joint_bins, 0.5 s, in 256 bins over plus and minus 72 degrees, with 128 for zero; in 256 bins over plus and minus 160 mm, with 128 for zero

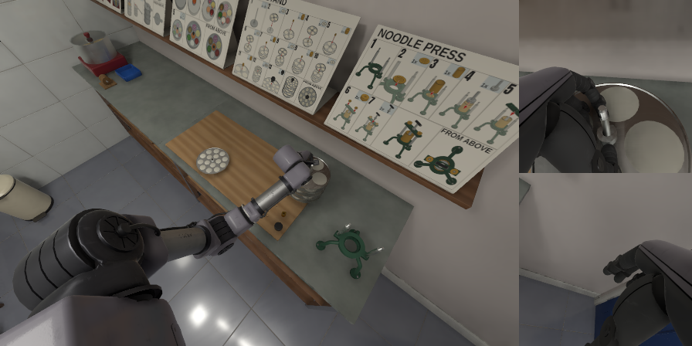R joints 21 3 116 -7 -100 0, 523 -318 283, 0 -13 -99, 99 -11 1, 96, tips 15 -12 123, 26 105 124, 5 106 125, -16 106 122, -40 102 103. L joints 20 7 88 -1 -69 54, 624 323 168, 27 -37 -89, -72 -70 7, 17, tips 15 -24 108, 23 -68 109, 5 -44 71, -11 -41 63, -27 -38 58. Torso joints 550. Base. Head 56 57. Camera 199 58 850, 30 46 -84, 83 -55 0

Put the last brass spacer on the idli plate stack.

128 128 128 128 128 128 255 128 128 128 128 128 128 128 128 128 128 128 128 128 128 128 128 128 130 128 126 128 50 129 128 129 128 127 128 128 128 128 128 128 128 128 128 128 128 128 128 128 128 128
